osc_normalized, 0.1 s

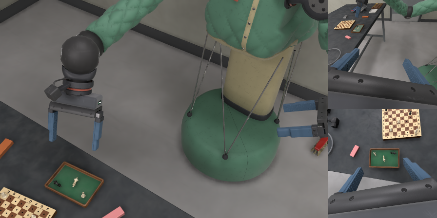R 894 -15 131, 50 24 -83, 44 -90 0, 100. L 545 358 175, 36 -83 -43, -92 -25 -29, 110. Camera 1140 473 804, -51 -43 -74, -64 77 0

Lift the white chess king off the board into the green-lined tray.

[0.000, 0.000, 0.000, 0.000, 0.000, 0.000, -0.99, 0.000, 0.000, 0.000, 0.000, 0.000, 0.000, -1.00]
